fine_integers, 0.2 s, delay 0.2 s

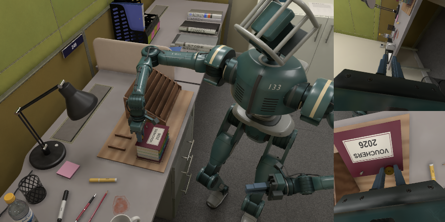R 419 -376 117, 0 0 -100, 90 44 0, 24. L 377 139 130, 64 -77 -8, -5 7 -100, 13. Base. Camera 1007 264 1047, -58 -47 -67, -62 78 -2
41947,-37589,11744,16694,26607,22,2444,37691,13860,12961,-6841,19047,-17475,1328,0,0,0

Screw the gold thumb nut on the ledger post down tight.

41930,-37587,11764,26666,16587,22,0,37690,13862,12962,-6840,19046,-17475,1328,-21,-13,-1
